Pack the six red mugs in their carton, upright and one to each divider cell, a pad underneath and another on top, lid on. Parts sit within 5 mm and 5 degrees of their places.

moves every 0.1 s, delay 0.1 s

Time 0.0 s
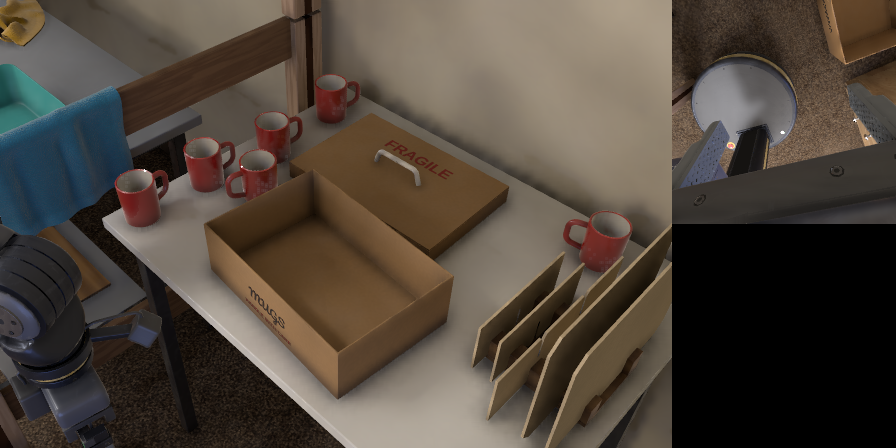C543 R434670349500600499559499419110e365570369

hold
B503499501
B510496503
B521493505
B531489507
B540486510
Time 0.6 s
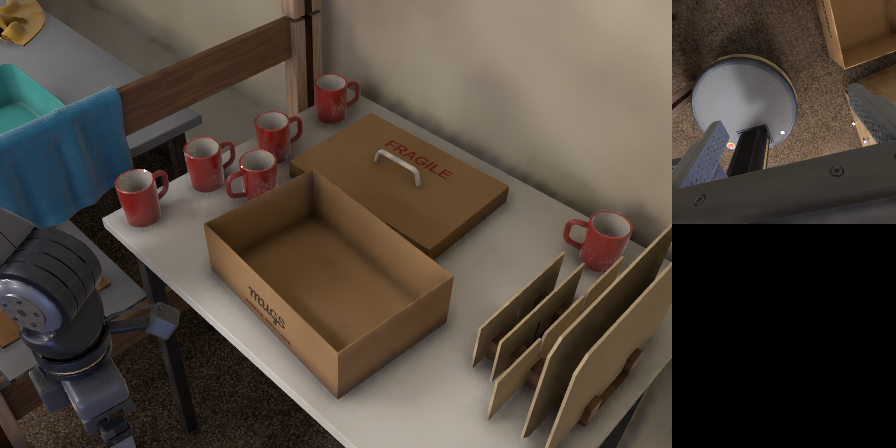C543 R442670353501600500560499420110e373569372

B548483513
B554482514
B559480515
B562479516
B563479516
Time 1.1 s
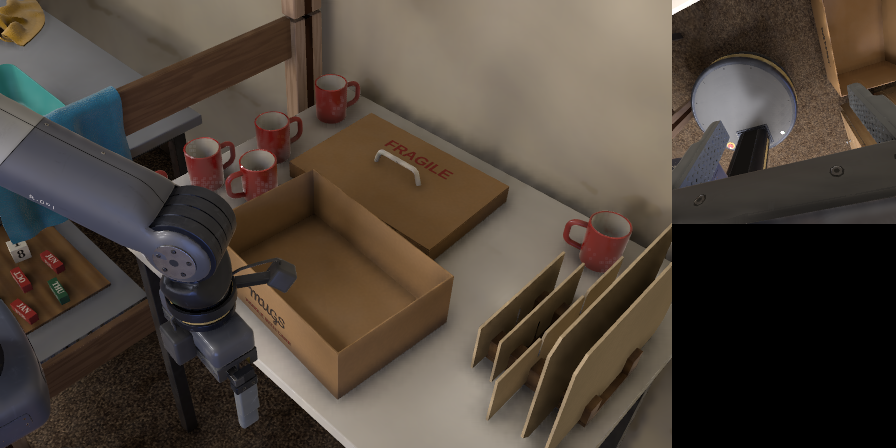C543 R474670370500600500564499424110e402569385

B562479516
B560479515
B557480514
B551483513
B543485511
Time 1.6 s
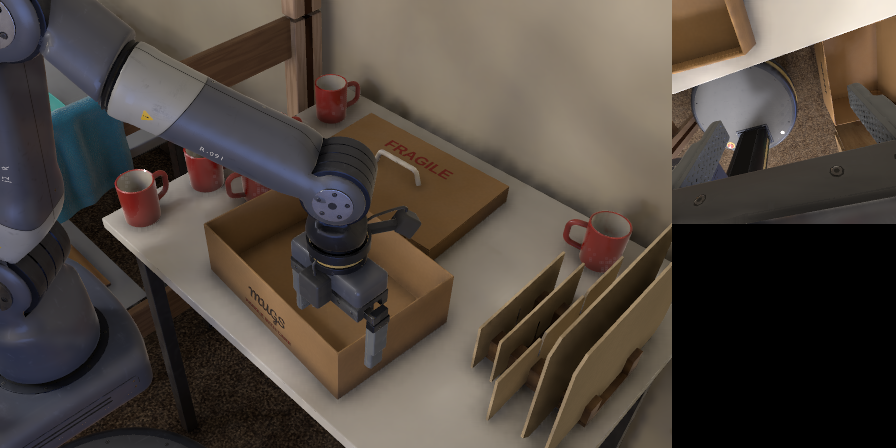C543 R508670390500600499569499428110e433570400

B534488509
B525491507
B515495504
hold
hold
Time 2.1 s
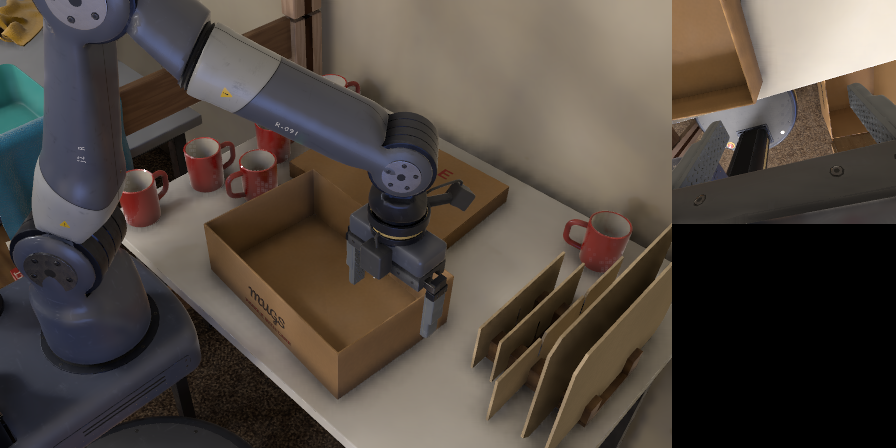C543 R516670396500600499570499429110e444569405

hold
hold
R504500500501506501460
R508499500503514503460
R514499499505523504460
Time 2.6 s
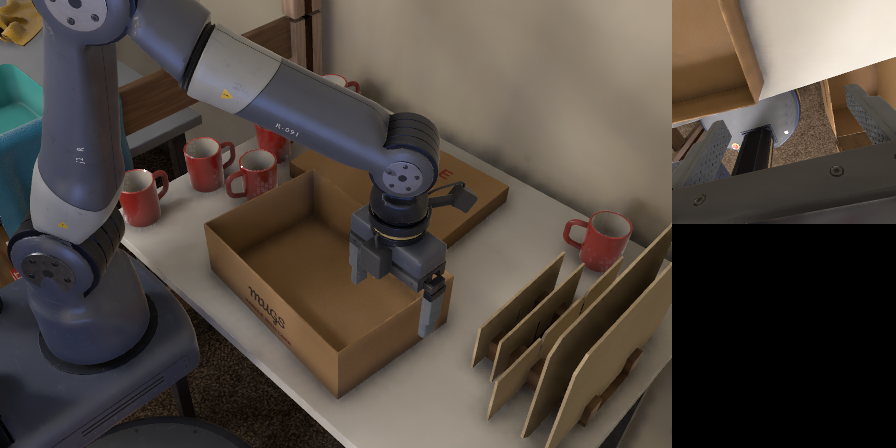C543 R518670396498600503559504420092e446570405

R518499499506531506460
R522499499507536507460
R523499499507538507460
R524498500507538507460
R524498500507539507463
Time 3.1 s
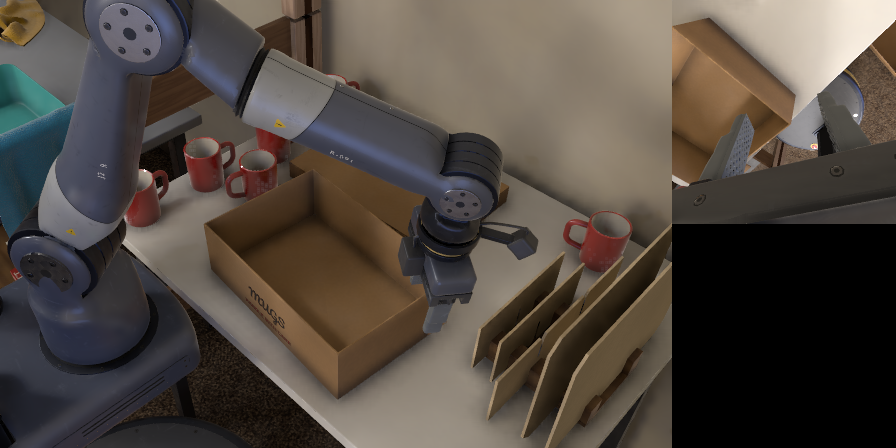C543 R531669396492598519494519402047e459577400

R524498500507539507500
R525498499508539507500
R525498499508538507500
R525498499507538507500
R526498499507539507500
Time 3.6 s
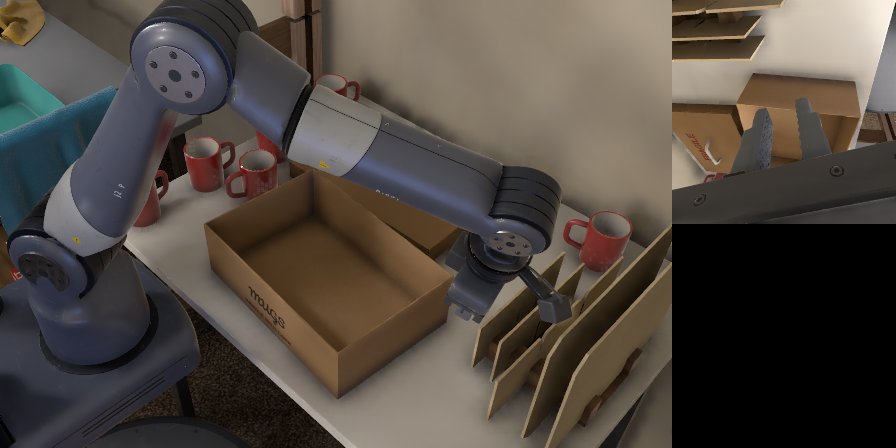C543 R543668395498594535434525430024e468583395

R526498499507539507500
R526498498507539507500
R527498498507539507500
R526498498508539507500
R527498497508540507500
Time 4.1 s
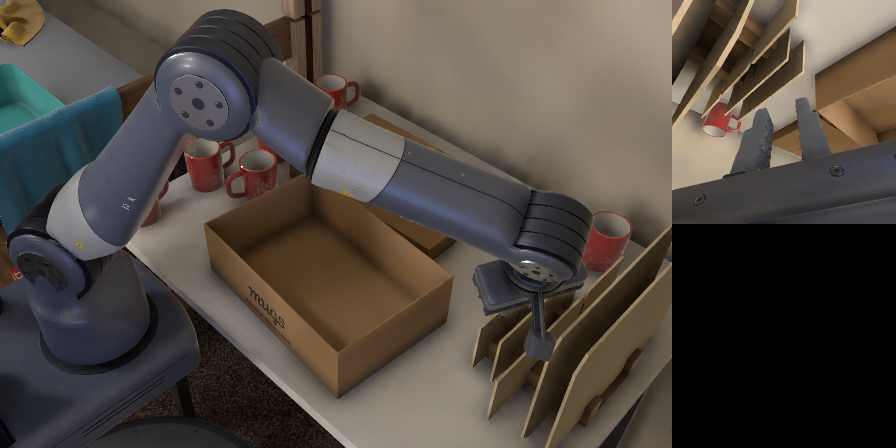C543 R558667394515589543402518496024e473588392

R527498496507539506500
R526498497507538506500
R524498497506536507500
R522499497506533506500
R515504498504523504500
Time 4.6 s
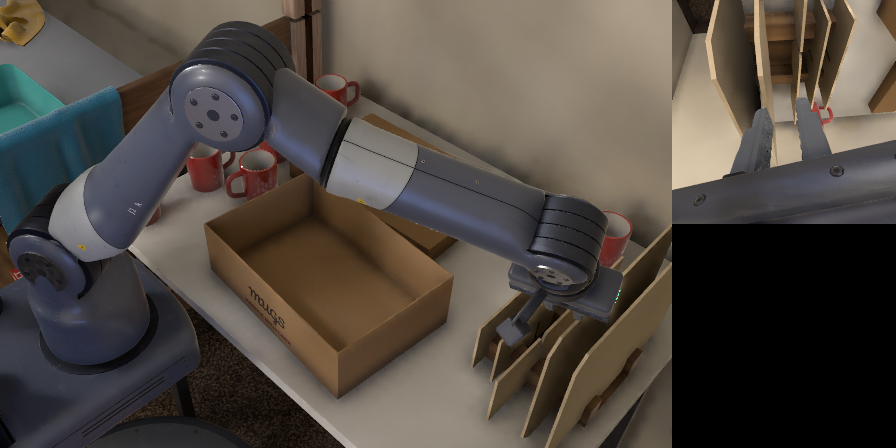C543 R572667393532587538421503561024e476590392

R508508498503514502500
R503507499501507501500
hold
hold
hold
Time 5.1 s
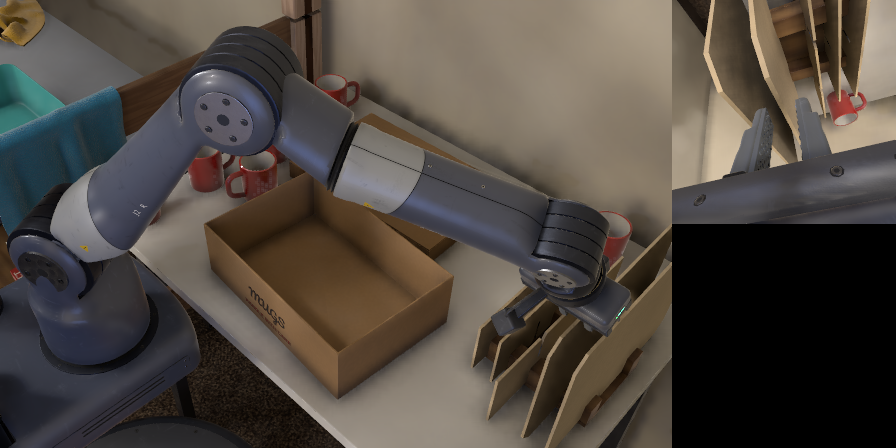C543 R574670392535587535430500571024e477591392

hold
hold
R498498501
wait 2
R499500500
hold
R500500501
R505505504
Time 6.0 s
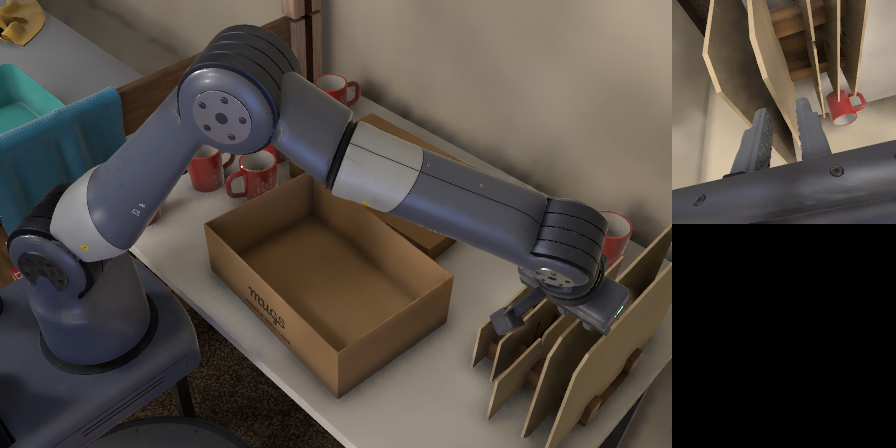C543 R574669392535587535430500571024e477591392

R510512508500499499500
R511517510
R508516508
R503509504
R500502502
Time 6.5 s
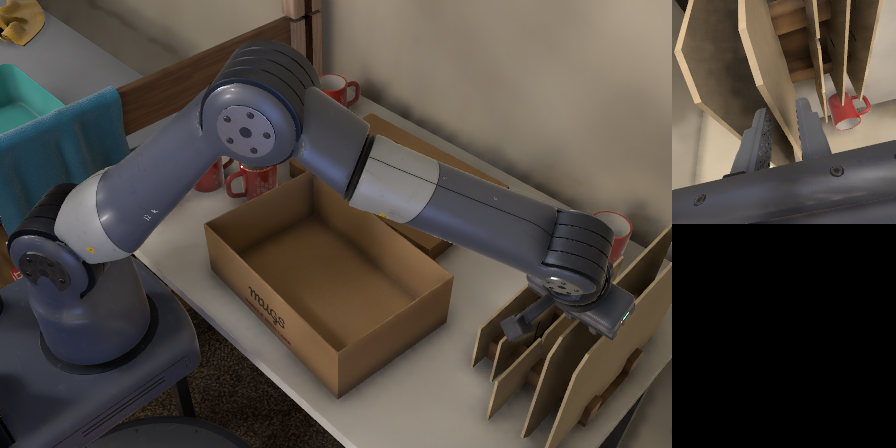C543 R579677396536587535429500570024e482595393

hold
R499499500500500500476
hold
R500500500
hold
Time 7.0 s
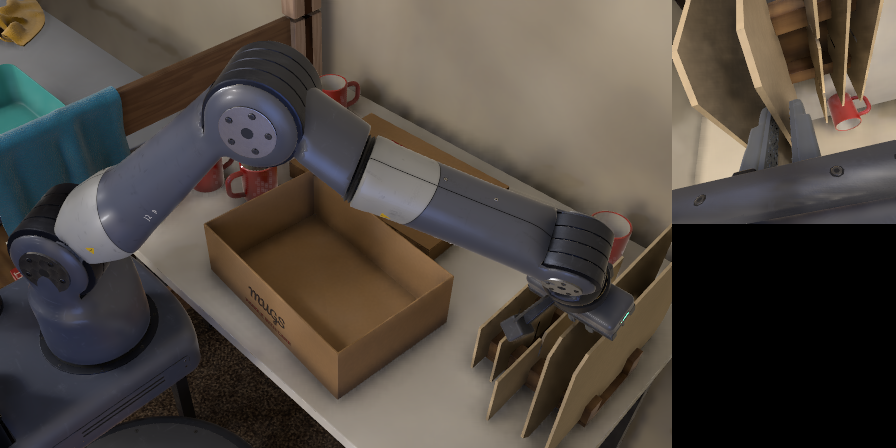C543 R579677396536587535429500570004e482596393

hold
hold
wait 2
R499490500
R499479500
R499469500
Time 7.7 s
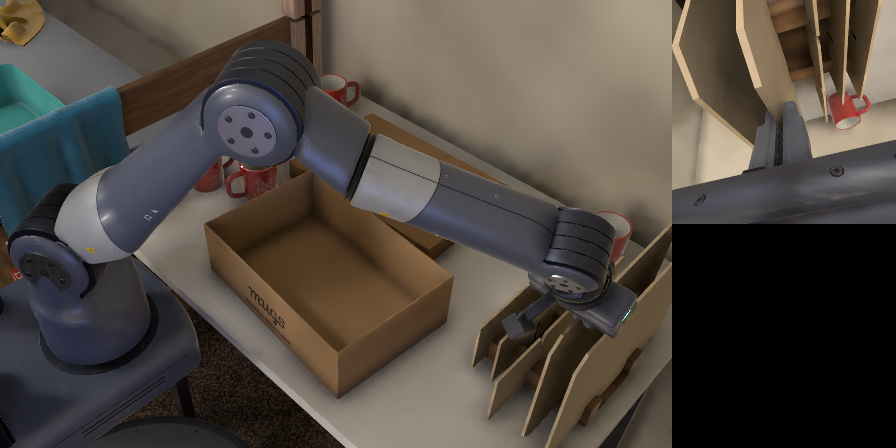C543 R579671396535587535429501570003e481594394

R499464501
R499452501
R497444503501500500500
R488443512
R477450523500499499500
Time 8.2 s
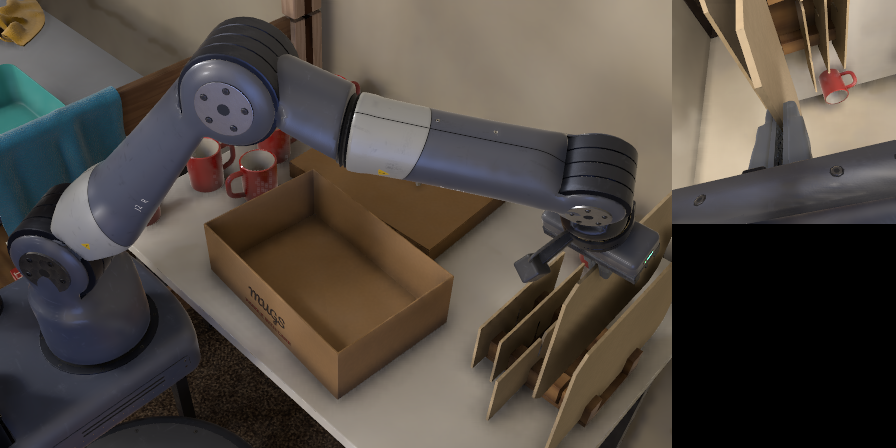C543 R577647398535586536429500571003e474588396

R464467531500496496500
R455484533500492493500
R453498528500486489500
R456508518499481486500
R460514511499479484500
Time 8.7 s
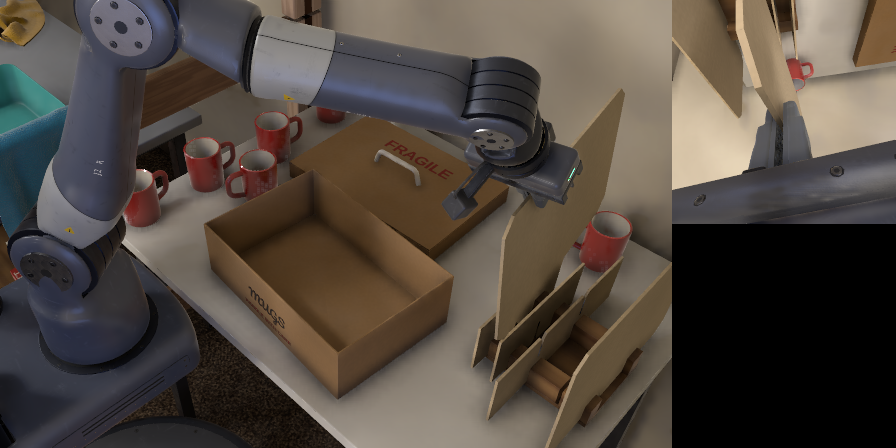C543 R555640413541580543418513555003e451572402

R462516509499479483500
R463516509499479483500
R462516509499479483500
R462516509499479484500
R462515509499478484500
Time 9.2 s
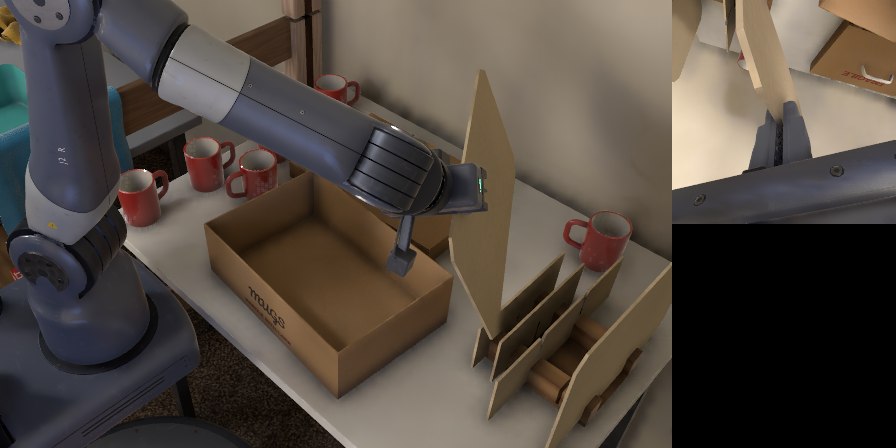C543 R532650418545566561412544517003e438568403

R461515509499478483500
R461516509499479483500
R461516510499479483500
R462515510498478483500
R462514509498478483500
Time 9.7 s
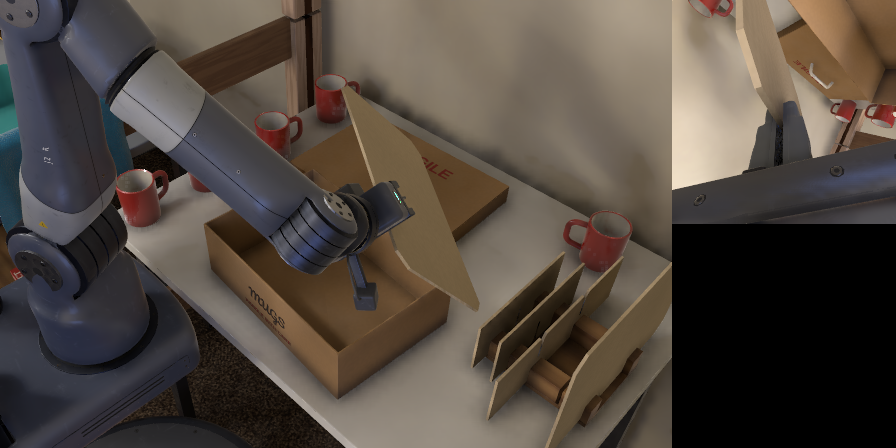C543 R511658423536554576431570483003e435567401

R461515508499478483500
R462518508500480484500
R467521508499482486500
R478522505499488491500
R490520502500494496500
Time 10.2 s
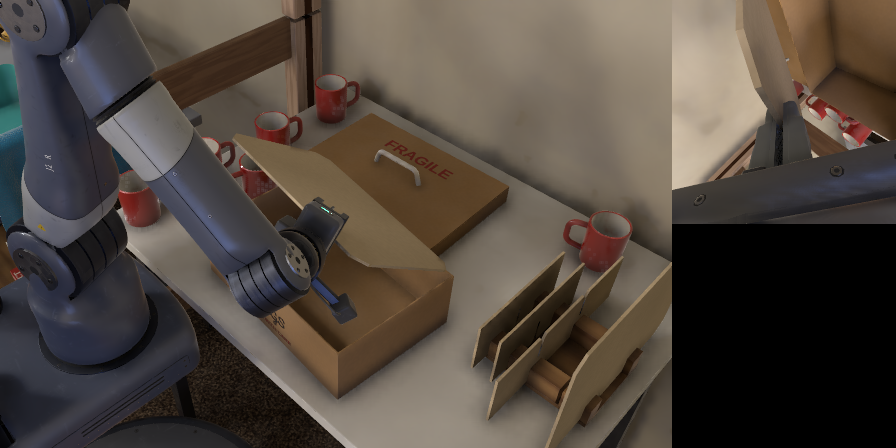C543 R495668427525548584456583466003e441569397

R497512501500498499500
hold
hold
hold
R500500500
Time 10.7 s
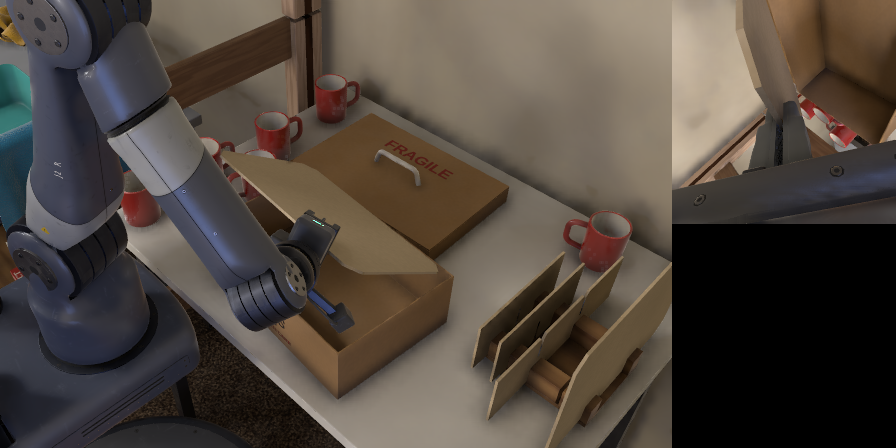C543 R495671427524547585458584465003e444570395

hold
R501505500500499499500
R502513500
R503523499
R502533499
R501540500
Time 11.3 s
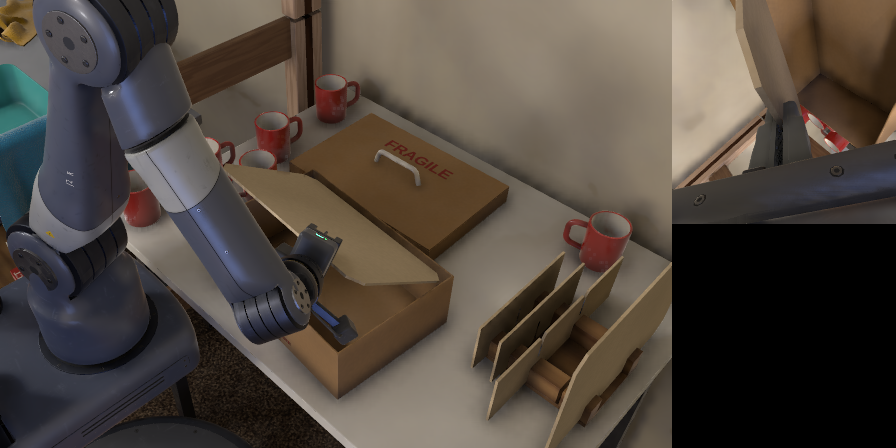C543 R496681426523547585459584465003e454575390

R500542501500499500500
R500537501
R500528500
R500520501501500499500
R500516501
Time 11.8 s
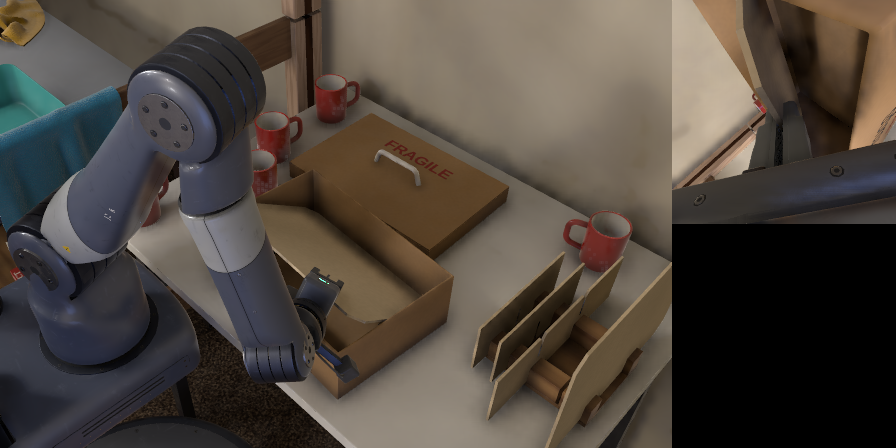C543 R496698427523546586460585465003e471589382

R501511501500500499515
R500504501500500500500
hold
R500500500
hold
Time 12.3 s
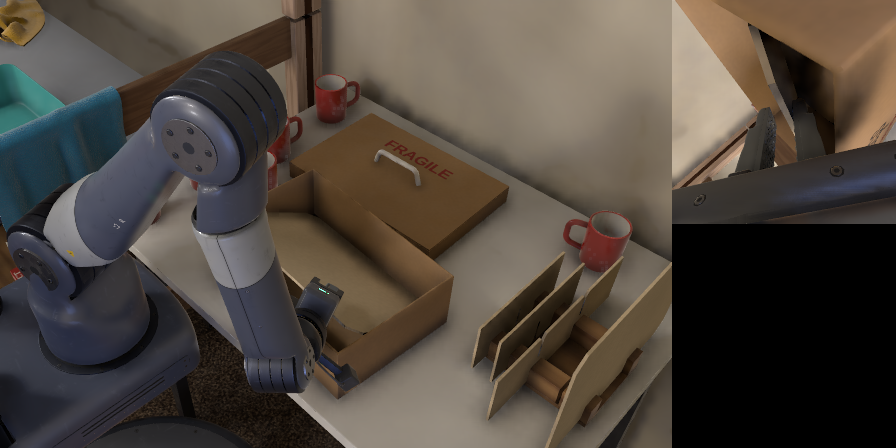C543 R497701427523546586460585465018e473591381

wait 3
R499500499498500502500
R498500499495501505500
R497500499493500508500
R497500498492500509500
R496499496492500509500
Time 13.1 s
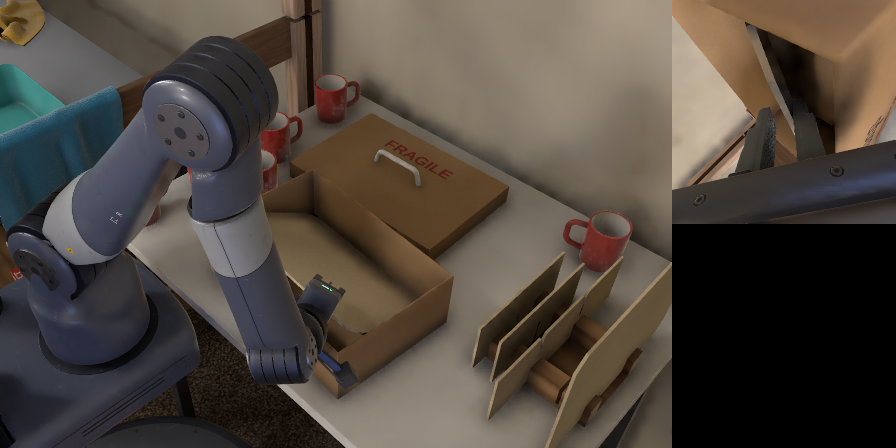C543 R496702426519554582453578459018e470587385

R494497495492500510500
R491492493491500510500
R489488491491500510500
R488484491494500507500
R490484492497500504500
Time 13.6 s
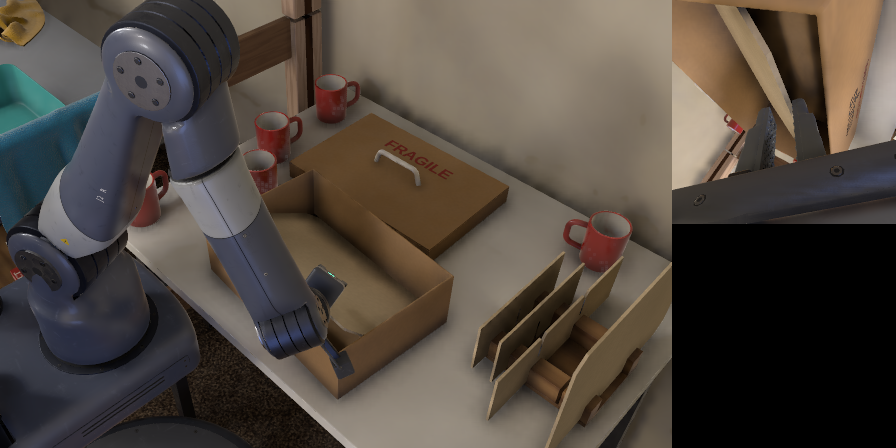C543 R491697422508569572440560448018e459578391

R493490496
R498497499
R500500500
hold
hold
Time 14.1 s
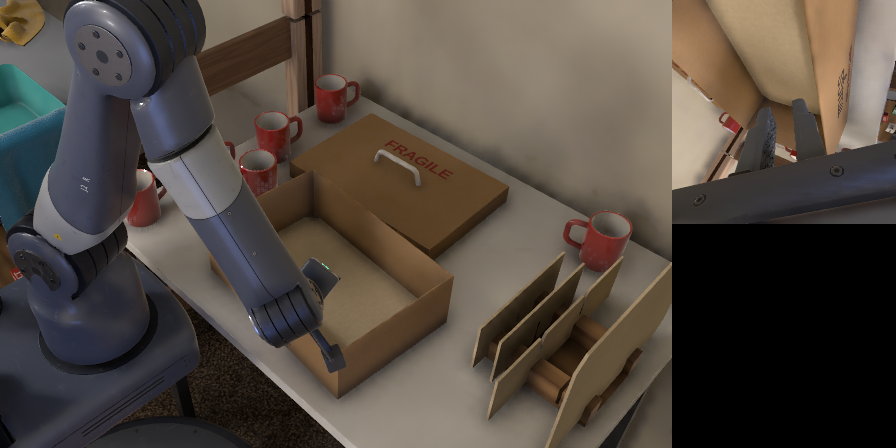C543 R489694421507570571439559447018e455576392

hold
hold
R501500500
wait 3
R501489500
R505480500499498499503
R521481501495491495500
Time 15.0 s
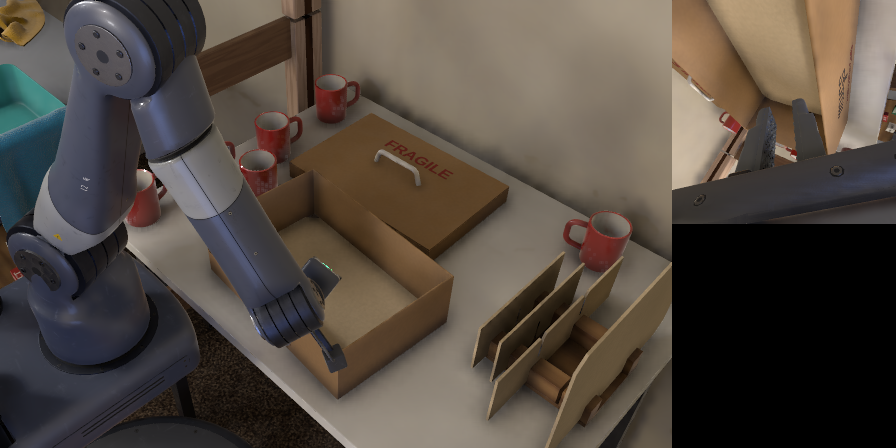C543 R490692421507570571439559447018e452574394

R540489501491483491500
R553499501489478488500
R559506500488476486500
R562509500488476486500
R563509500487476485500
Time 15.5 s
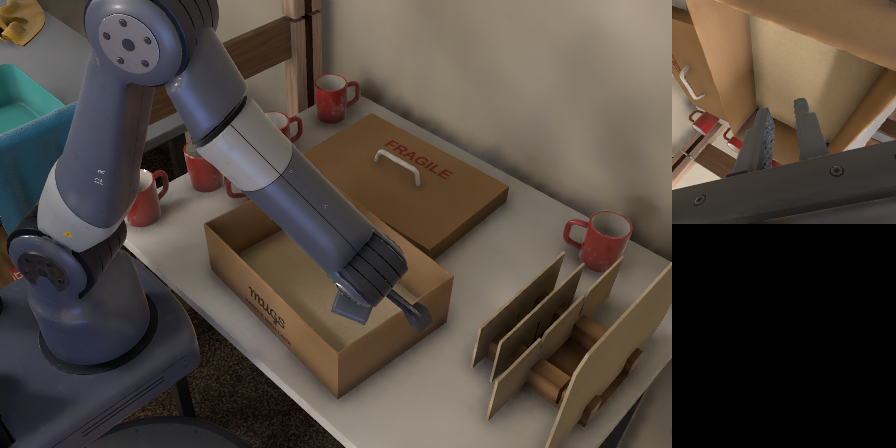C543 R515689421499582558474555421021e464579399

R562509500487475485500
R562509500487475485500
R562509500487476486500
R563509500487476486500
R563508499487476485500
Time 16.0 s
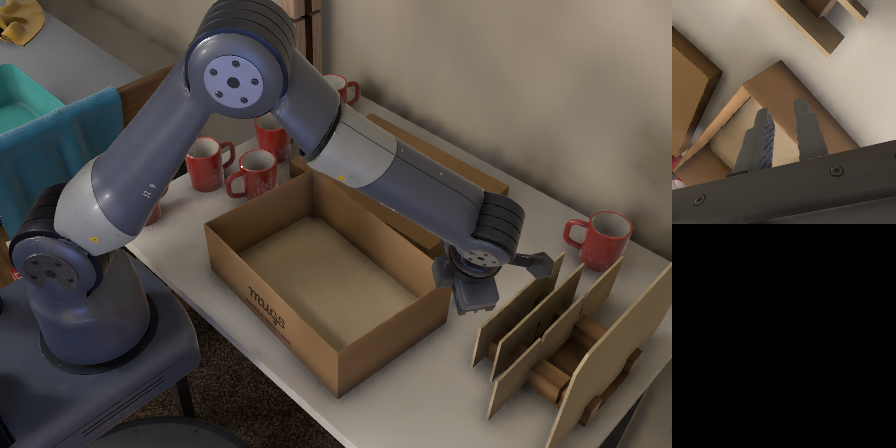C543 R553694422501594533532531411021e482594406

R562508499487476485500
R560507500488476486500
R554507499489479487500
R537509499492486491500
R521511499495492494500
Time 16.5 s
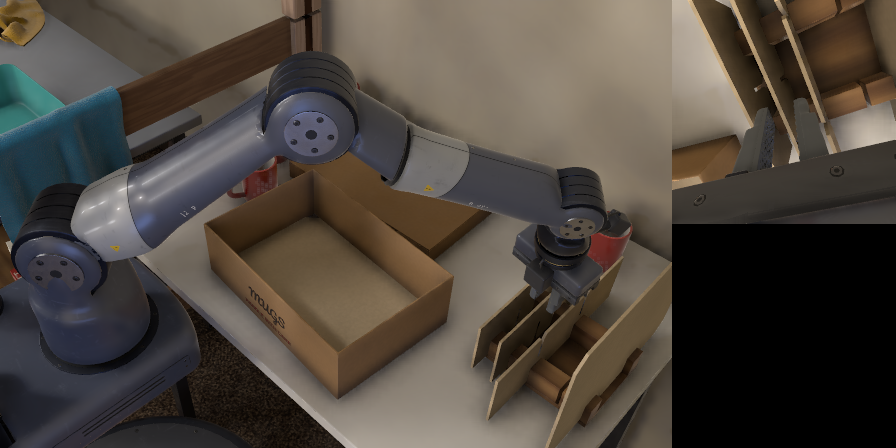C543 R580698422512598516567504426021e495612411

R508508499
R502502499500499499500
hold
hold
hold
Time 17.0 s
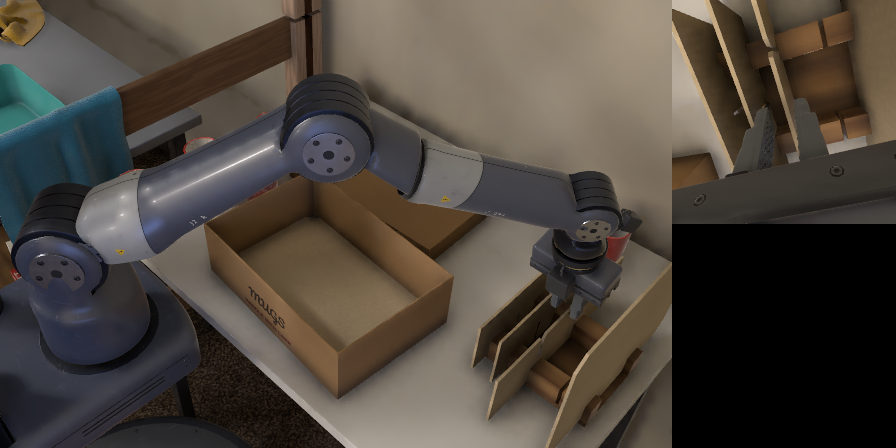C543 R584701422515598515571500429021e497615411

hold
R498499500
hold
R498498500
hold
R499499499
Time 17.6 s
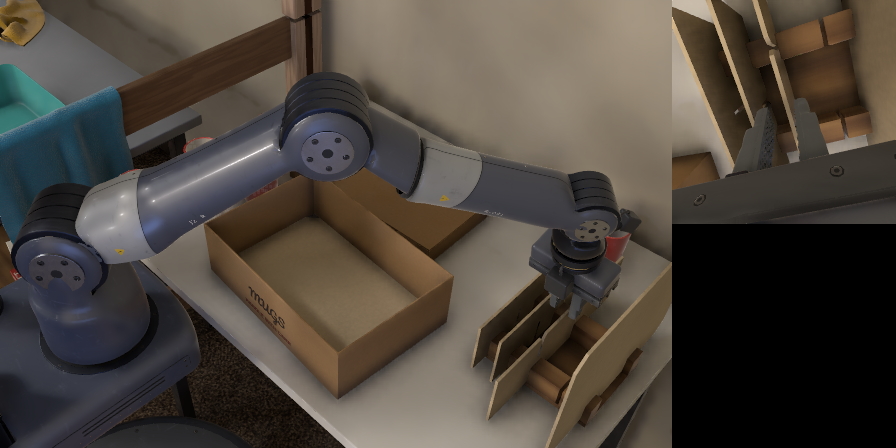C543 R584700422515598515571500429021e496614411

hold
R500502500
R501508500500500499500
R502515500
R501519500
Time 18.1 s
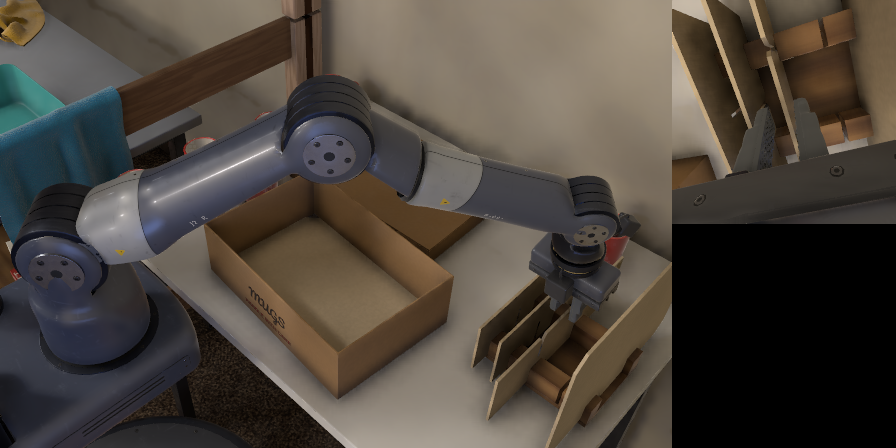C543 R585705421515598515571500429021e497616411

R500519500
R499516500
R499509499
hold
R499500500
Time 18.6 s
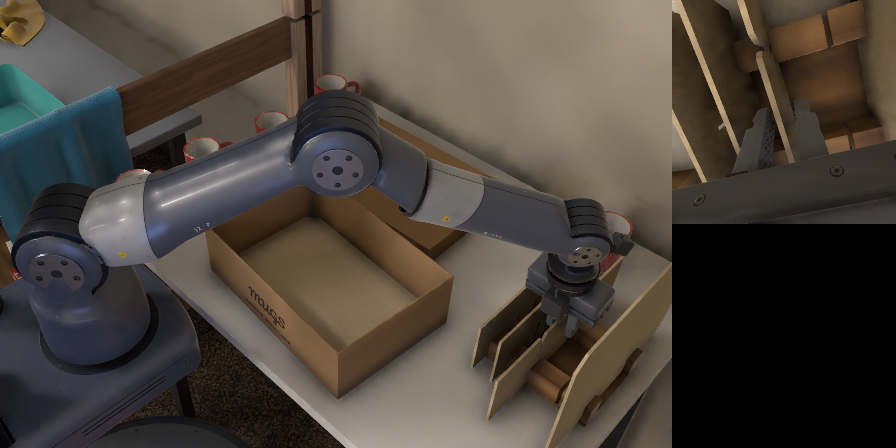C543 R585711421515598515571500429021e499620411

R499499500499500500479
hold
R499500500
hold
hold
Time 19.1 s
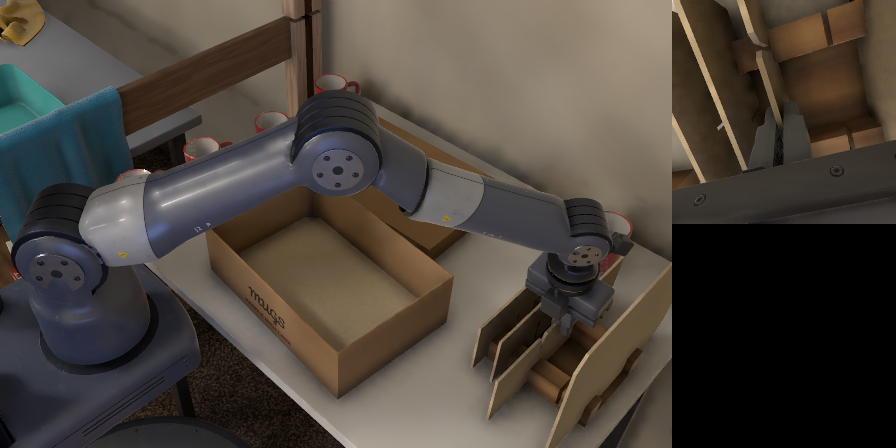C543 R585711421515598514571499429004e499620411

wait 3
R499490500
R500479500
R500469500
R499463500
R499452500
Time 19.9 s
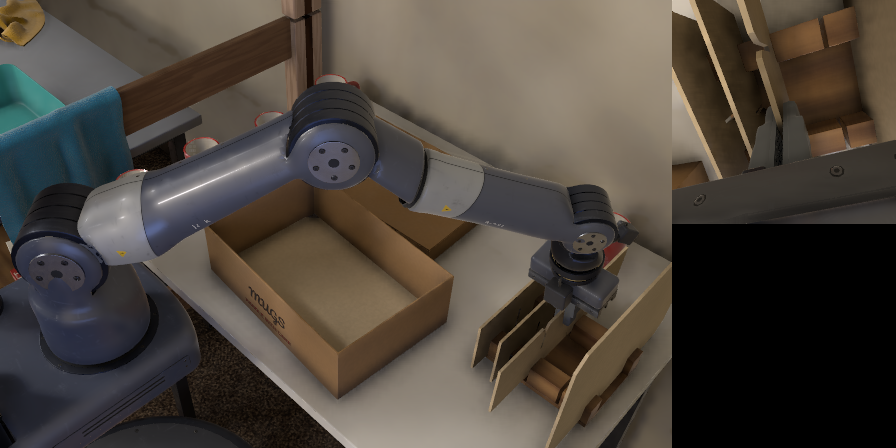C543 R585702421515598514570499429003e497615411

R496444501500502500500
R480449507500510499500
R463461513500519499500
R449478518500526499500
R442492520501530500500
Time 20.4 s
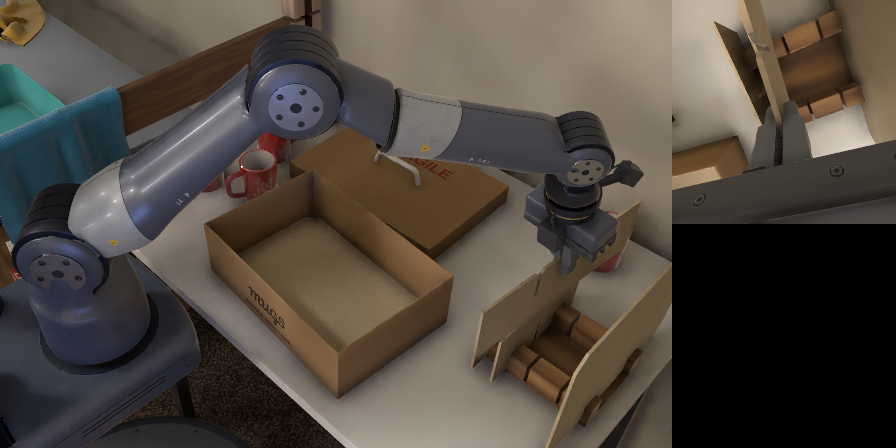C543 R571678426520597510550498413003e480592414

R439498521501531500500
R438500521500532500500
R438500521500532500500
R438500520500532500500
R438500520500532500500
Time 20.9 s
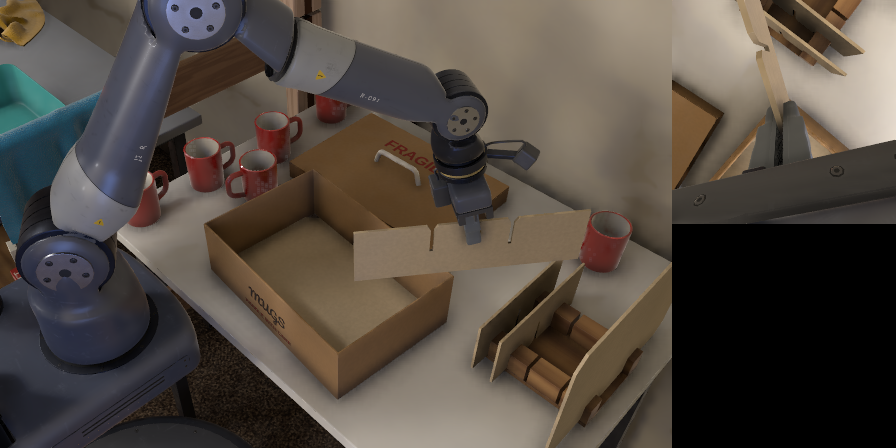C543 R542678437524597499500499400003e456575420

R438500521500532500500
R438499521501533500500
R439499520501533500500
R442500519500530500500
R447501517500527500500
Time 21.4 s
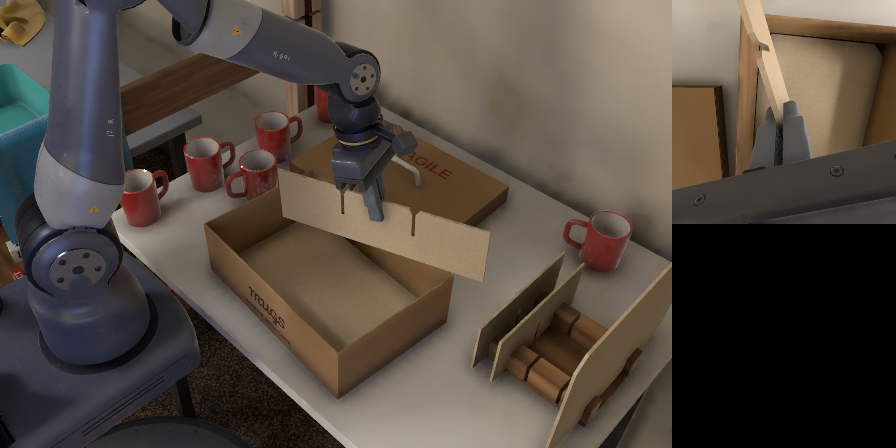C543 R506678449521597485439500420003e438569423

R463505512500520500500
R478509507500513500500
R491508503500506501500
hold
R500500500
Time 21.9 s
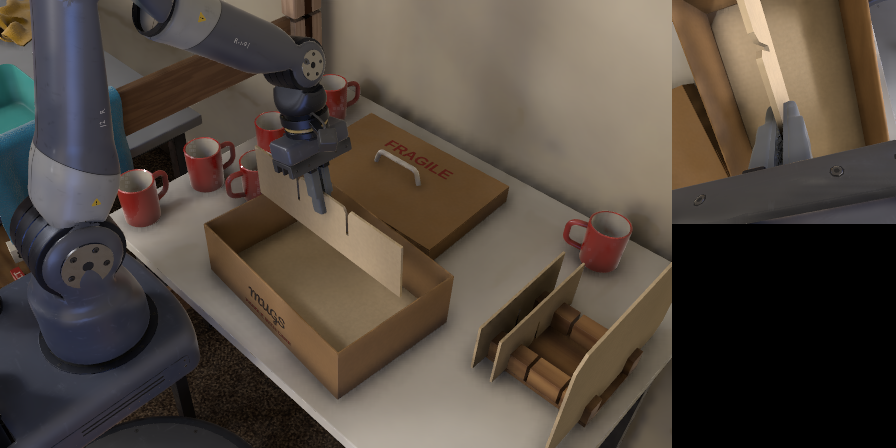C543 R494681452517597481424500435003e435568425

hold
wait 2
R501500499
hold
R501500500
hold
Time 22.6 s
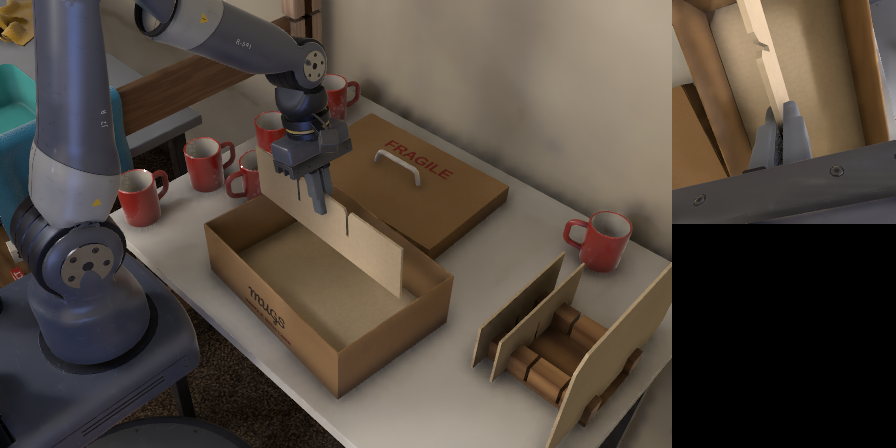C543 R495681452517597481424500435003e436568425

hold
hold
R499507499501501500500
R498514499
R498515500501501500500
R498512501
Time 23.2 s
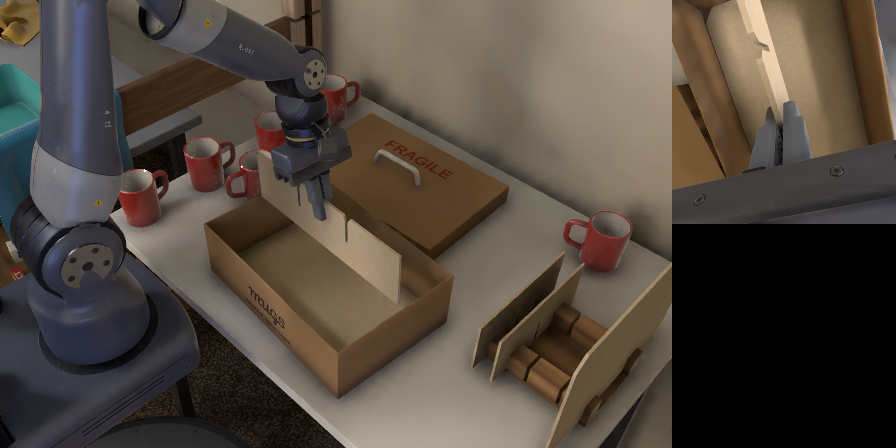C543 R494685452517597481423501436003e438569427

R499510501
R500511500501500501500
R501518498502500502500
R502525496503500502500
R501531498
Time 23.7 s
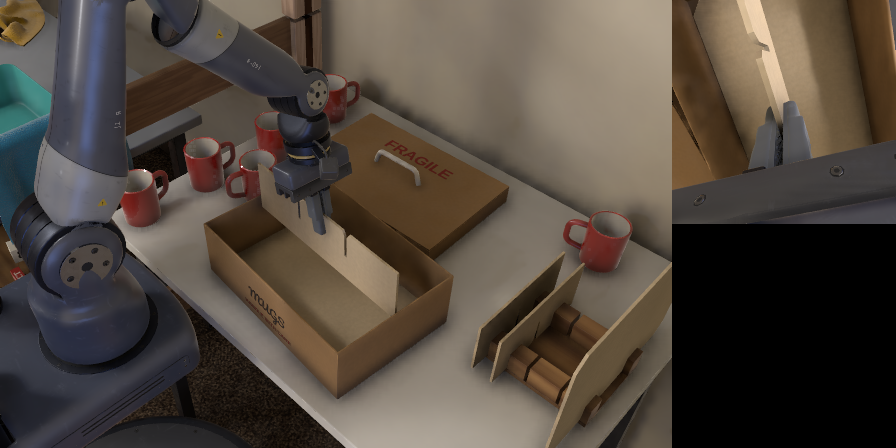C543 R495695452514598484423501436003e444572430

R500534499
R500533500
R500529499
R499521499
R499511499
